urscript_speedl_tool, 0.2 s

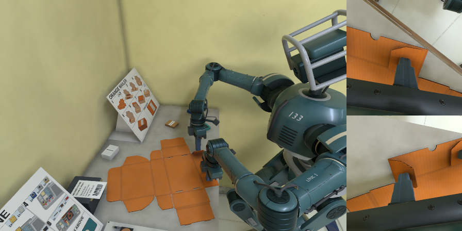R 105 690 805, 3 98 -19, 19 -19 -96, 0. L 136 722 650, -5 98 21, 19 22 -96, 0. Base. Camera 742, -1 53 85, 100 2 0

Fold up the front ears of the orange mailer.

speedl(in_tool([0.000, 0.040, 0.103, -0.03, 0.01, 0.00]), a=5) # right
rq_move(253) # right
speedl(in_tool([0.000, 0.000, 0.000, 0.00, 0.00, 0.00]), a=5) # left
rq_move(254) # left
set_base([0.000, 0.000, 0.00])
